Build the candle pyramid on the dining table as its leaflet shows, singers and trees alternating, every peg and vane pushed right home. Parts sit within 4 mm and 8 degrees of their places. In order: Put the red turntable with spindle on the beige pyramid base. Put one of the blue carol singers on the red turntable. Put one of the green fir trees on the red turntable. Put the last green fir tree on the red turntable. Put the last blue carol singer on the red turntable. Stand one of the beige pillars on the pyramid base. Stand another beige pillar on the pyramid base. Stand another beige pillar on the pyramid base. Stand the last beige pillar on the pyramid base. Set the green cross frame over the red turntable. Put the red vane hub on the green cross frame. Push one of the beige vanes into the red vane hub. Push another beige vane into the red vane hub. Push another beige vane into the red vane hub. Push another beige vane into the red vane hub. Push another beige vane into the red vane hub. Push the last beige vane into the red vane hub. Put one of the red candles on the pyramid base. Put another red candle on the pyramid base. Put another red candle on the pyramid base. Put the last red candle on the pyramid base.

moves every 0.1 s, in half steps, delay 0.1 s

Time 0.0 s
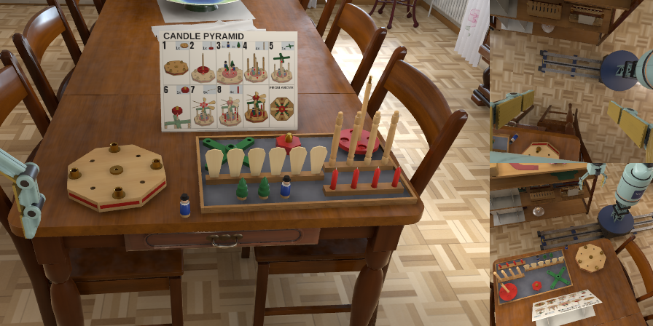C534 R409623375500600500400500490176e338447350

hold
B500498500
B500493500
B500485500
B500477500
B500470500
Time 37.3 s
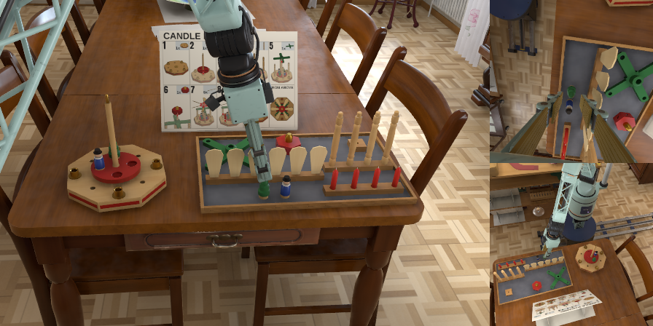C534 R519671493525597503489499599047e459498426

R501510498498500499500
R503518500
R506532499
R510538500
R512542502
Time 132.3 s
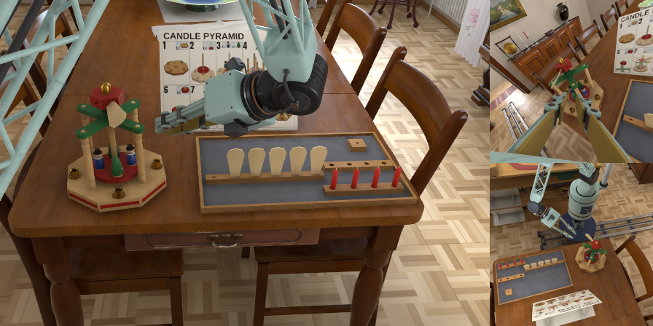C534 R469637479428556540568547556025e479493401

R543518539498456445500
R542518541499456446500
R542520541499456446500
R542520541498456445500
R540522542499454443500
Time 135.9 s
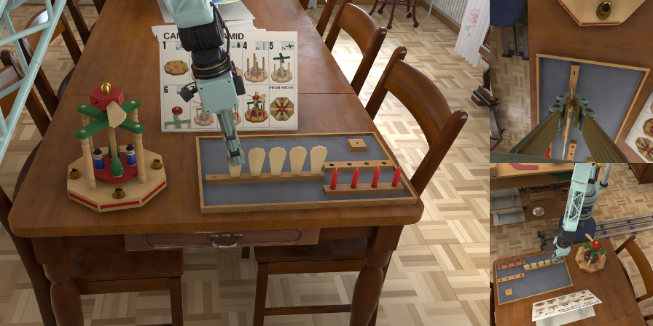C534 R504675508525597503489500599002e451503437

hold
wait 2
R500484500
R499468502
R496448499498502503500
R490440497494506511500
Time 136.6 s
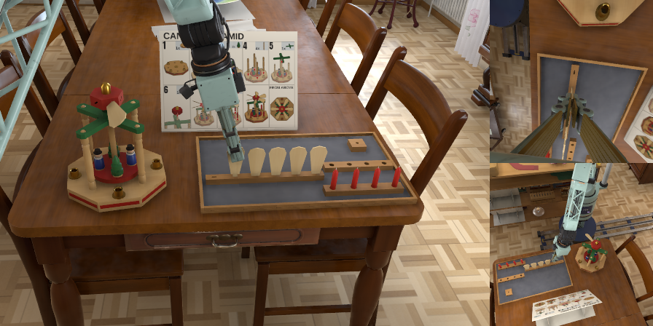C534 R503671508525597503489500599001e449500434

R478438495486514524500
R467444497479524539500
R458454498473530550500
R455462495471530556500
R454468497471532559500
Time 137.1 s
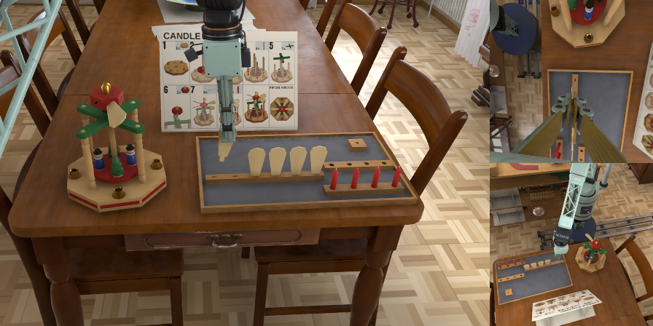C534 R497657507503599489503511599001e453501433

R453470495471532559500
R451470494471532559500
R450474496471532559500
R450474496470534560500
R450476496470534560500
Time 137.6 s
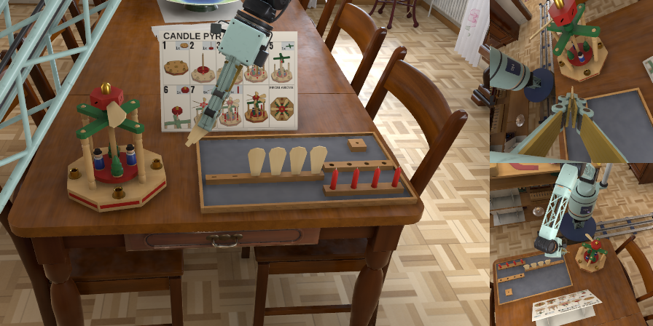C534 R483648506451582471519542589001e473521444

R450474496471534562500
R448474497471534562500
R448476497471534562500
R448478497471534559500
R447478499475530551500
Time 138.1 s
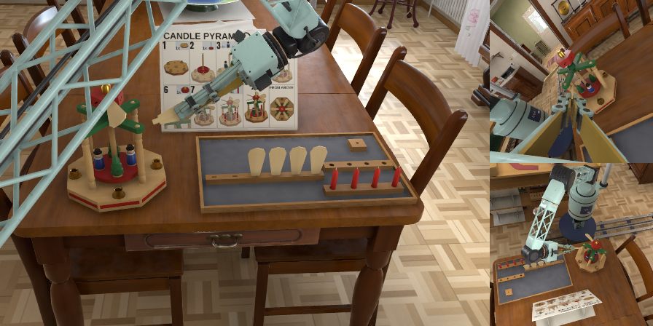C534 R471642505416547473516568571001e485535448

R444478499481526543500
R452484500486518530500
R463492501
R480498502496502505500
hold
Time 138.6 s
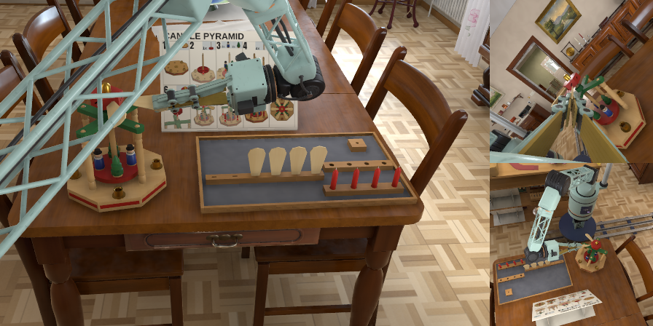C534 R458637505402515486505582557001e490542450

hold
hold
R496496499499500502500
R493492499498500503500
R487494500
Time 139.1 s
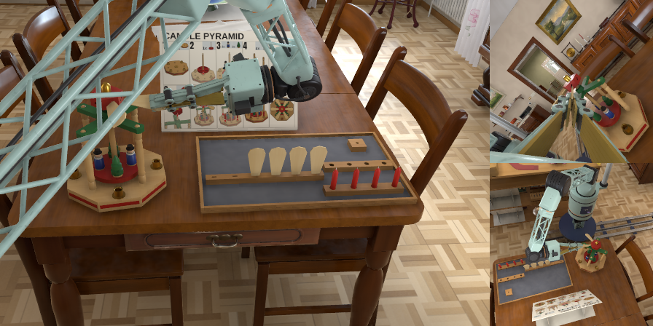C534 R457637505402514486504583556001e490542450

R487498500
R487500500
R492500501
hold
hold
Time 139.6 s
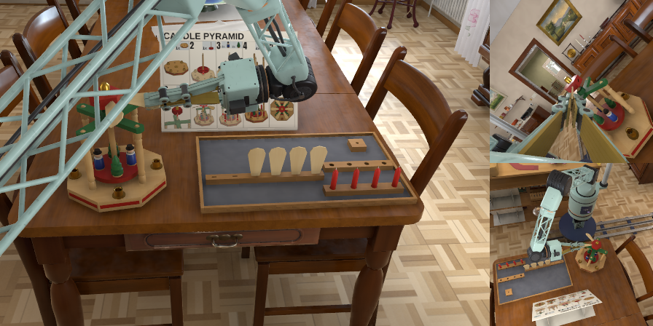C534 R455636505402514486503583556001e488541450

hold
R496498502500502497500
R493496502499502494500
R489496501
R489500501
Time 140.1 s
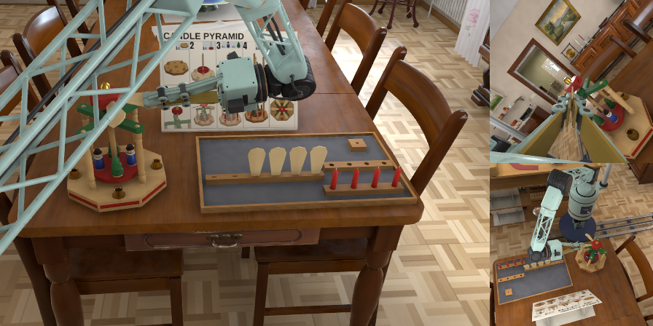C534 R454636505402515486505583556001e488539450

R489502501498500499500
R493500499
R495500493500506500500
R497500488500516500500
R496500479500526500500
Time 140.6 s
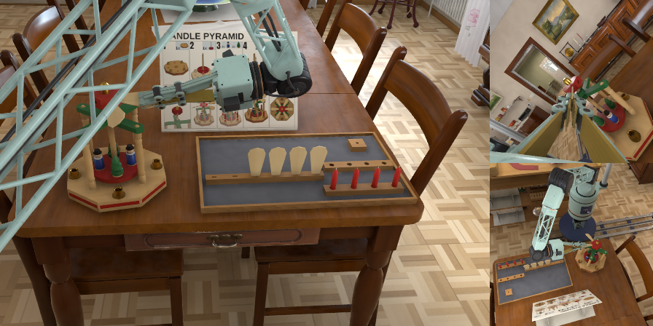C534 R451636504402516489507583555001e487536447

R495498471500534497500
R492498468500536497500
R492498468500536497500
R490500471500534497500
R487500472500534497500
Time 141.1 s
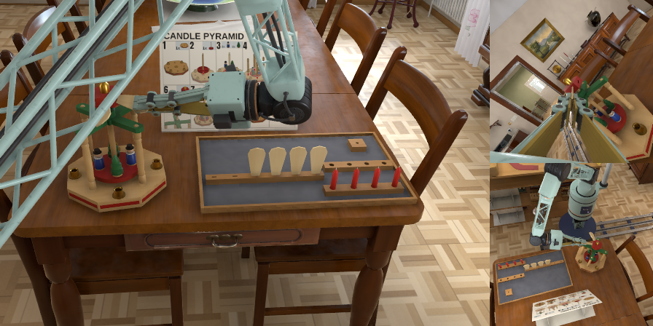C534 R450636498403515517521583551001e490525435

R484498472498534496500
R483498474498534496500
R481498475500534497500
R480500477498534499500
R477500477498534499500
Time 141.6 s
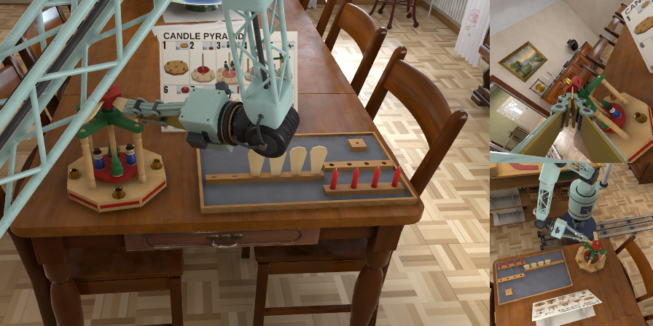C534 R446636491414516548538583541001e490512422

R476498479498534499500
R474498482498534499500
R474500484497532500500
R477500487500524500500
R485500490500516500500
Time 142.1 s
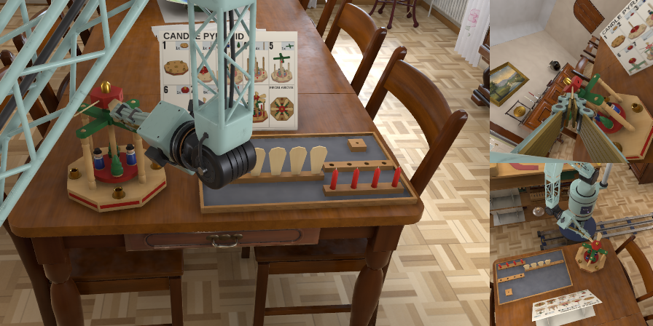C534 R439636486434516574549583526001e486505415

R492500497
hold
hold
hold
R500500500500502500500
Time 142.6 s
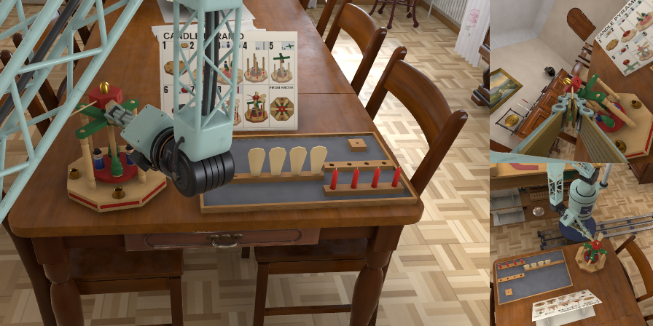C534 R437636485439516578551583522001e485504415

R500500500500502500522
hold
hold
hold
hold
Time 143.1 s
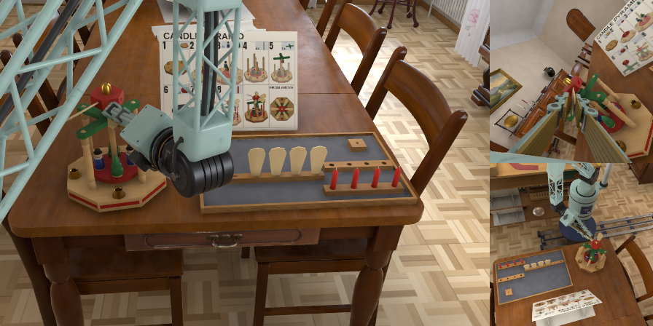C534 R437636485440516578551583522023e485504415

hold
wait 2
R510498487
R518494474
R531490458
R534490453
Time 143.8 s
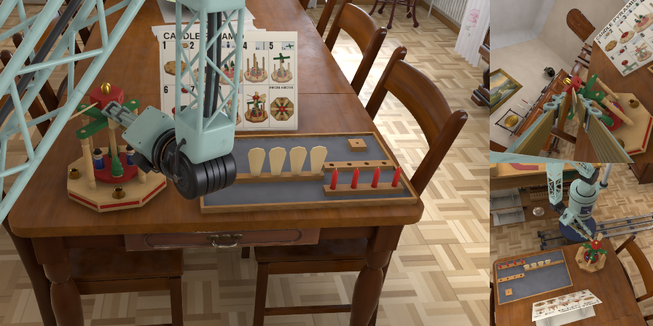C534 R439635482440516579551583522028e486504413

R545494456500496497500
R550496469499492492500
R565502485499478479500
R580504499497466465497
R580510512498458455500
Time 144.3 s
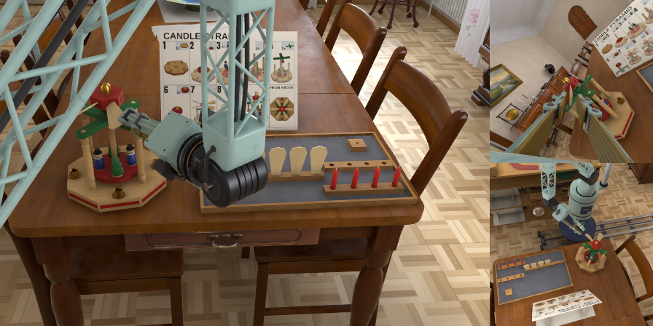C534 R454634473435522573557577527028e491499398

R569510519496456451500
R561512526497458449500
R559510529497458449500
R556512532498458448500
R554512535498458448500
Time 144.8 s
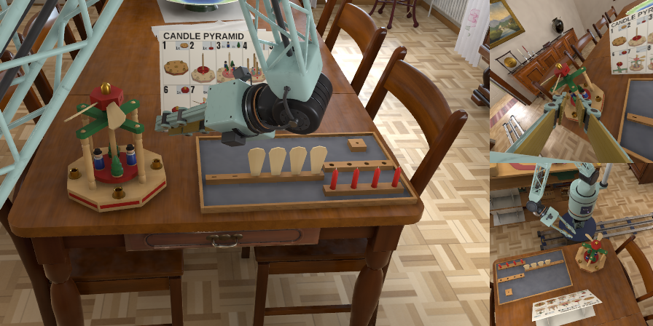C534 R471637479427552544568551553025e481494401

R553514537498458448500
R554516538498458448500
R551518538498458448500
R550518540499458446500
R549518541499458446500
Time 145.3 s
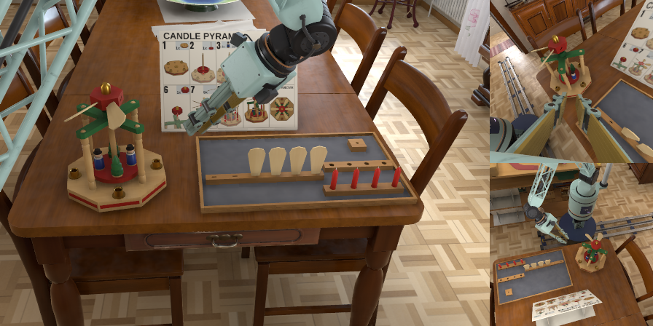C534 R485641488444581518558523578025e471493410

R549520541499456446500
R549522541499456446500
R549524541498456445500
R549524541498458445500
R547526540499456446500
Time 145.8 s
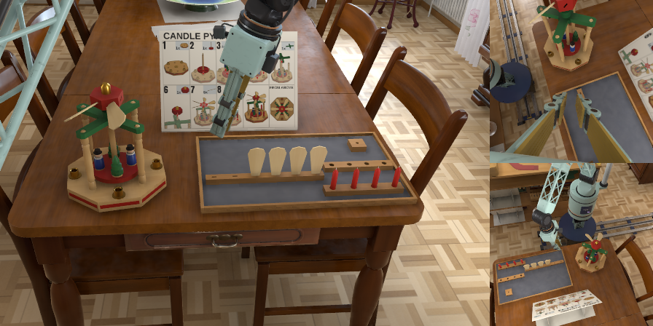C534 R498646498480598502529504596025e460493419

R549530539499456446500
R550536540499458446500
R549548539500464454500
R545552533501472463500
R533546523501484476500
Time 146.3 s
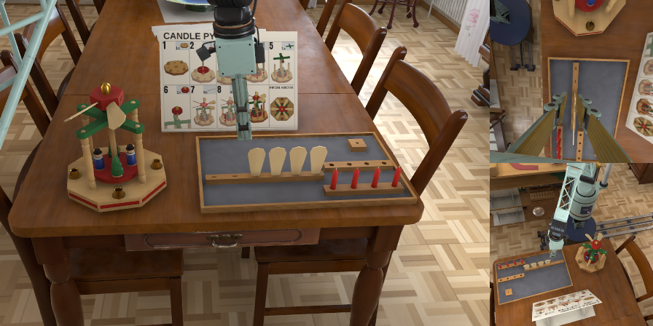C534 R511656507518598501494500600025e453497428

R516534512503492487500
R506516505
hold
hold
hold
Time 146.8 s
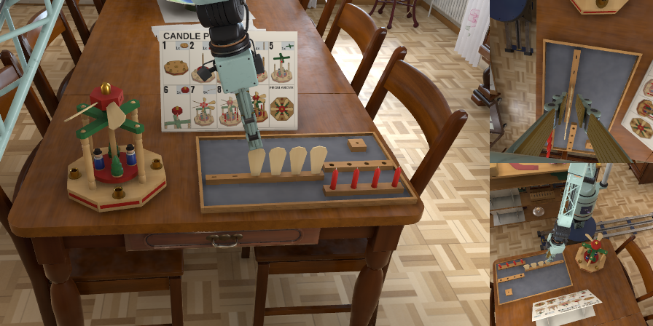C534 R514662510526597503488500599025e453499431

R501510498500498500500
R505522497499496502500
R510536497500496503500
R510544500
R512544502
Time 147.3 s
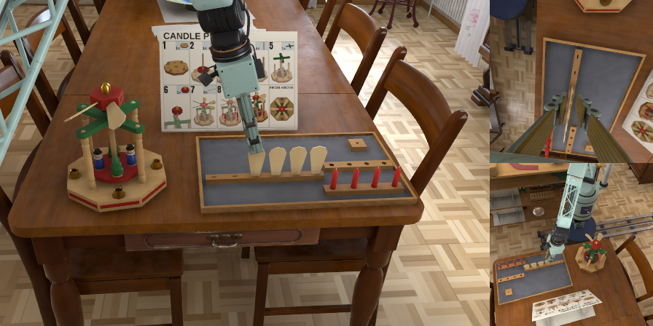C534 R515666509525597504486500599025e455500432

R510538503
R509528502
R504518501
R501508498
hold
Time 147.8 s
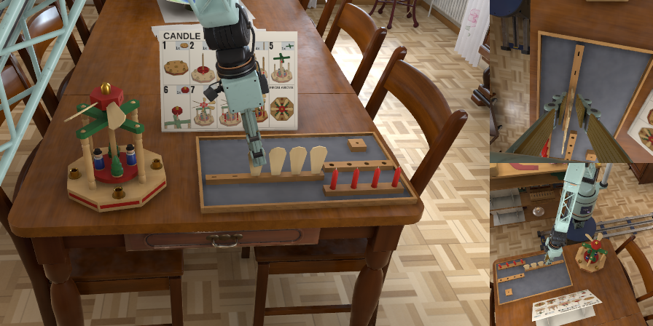C534 R517675510525597504486500599025e459505436

hold
R499500502500500500475
hold
hold
hold
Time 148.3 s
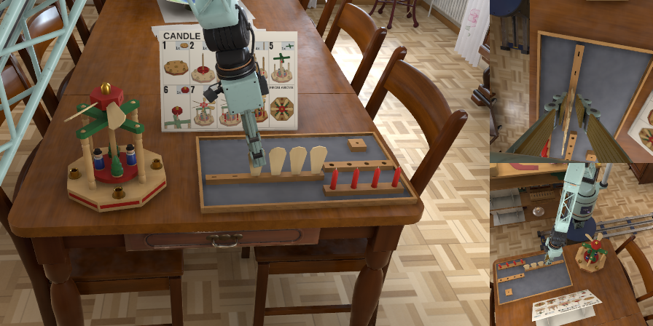C534 R517675510525597504486499599012e459506436

hold
hold
hold
hold
R500484500
R500466500
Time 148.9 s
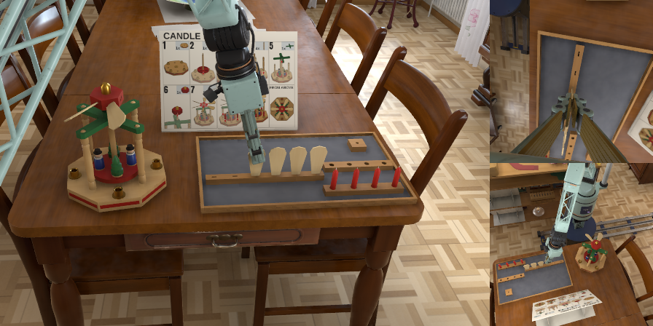C534 R517675510525597504486499599001e459506436

R496446499499500502500
R490440497495504506500
R469438494487514523500
R451440491479524539500
R438450491473528553500
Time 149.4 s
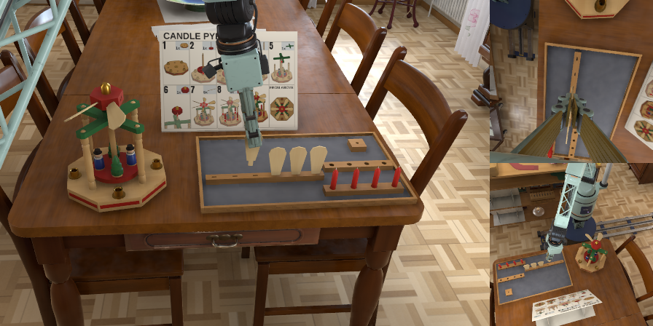C534 R513661508517599498492503600001e456500431

R435462492471530559500
R436472490470532560500
R436474490470534560500
R435476492471534562500
R435476492471534562500
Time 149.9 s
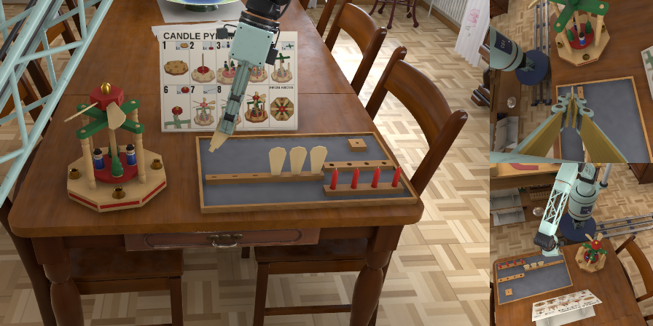C534 R496651506469592477513528595001e467511438

R433478491472534564500
R435476492470534563500
R434476493470534563500
R434476496471534562500
R434476499473534563500
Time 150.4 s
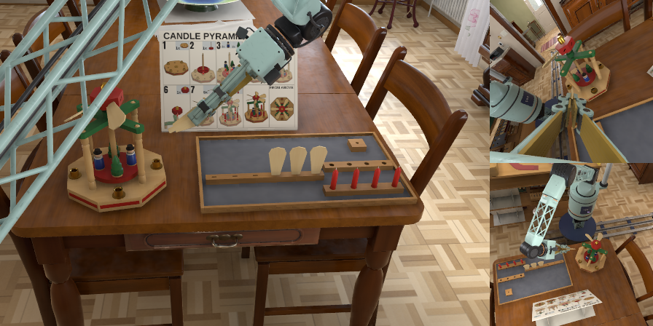C534 R477643504421556474517561578001e485532446

R435476502474534561500
R432476502475530554500
R431478504481524543500
R443486504489514527500
R462492503494508513500
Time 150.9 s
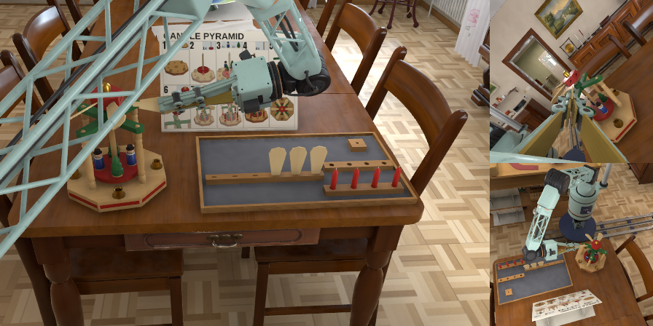C534 R462638504403519487506578562001e491540448

R480498502
hold
hold
hold
R496496499
R493494499497498500500
